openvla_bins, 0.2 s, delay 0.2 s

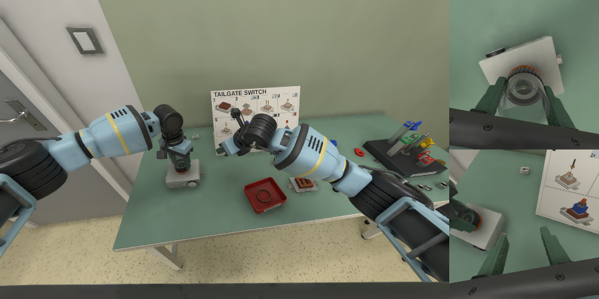R 2 -9 580, -43 18 89, 76 -46 46, 50. L -174 55 616, -1 72 70, -91 -29 29, 56. Base. Camera 564, 0 -71 -71

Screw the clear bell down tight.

128 128 128 128 128 128 116 128 128 128 128 75 75 179 128 128 128
